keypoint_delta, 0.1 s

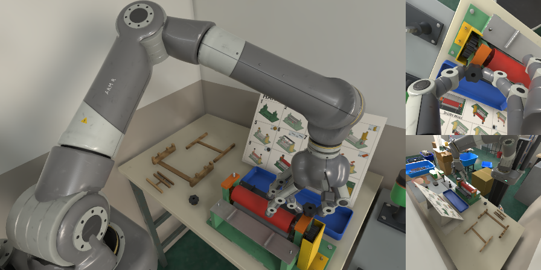R 213 491 384, 0 100 0, -96 0 28, 27, tips 0 -26 176, 30 94 176, 0 24 178, -30 95 177. Base. Camera 1518, -6 55 83, 99 10 0

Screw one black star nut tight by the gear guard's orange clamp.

R499499500482500497518500505t500520492i500500500m500469487r500500500 B500500500
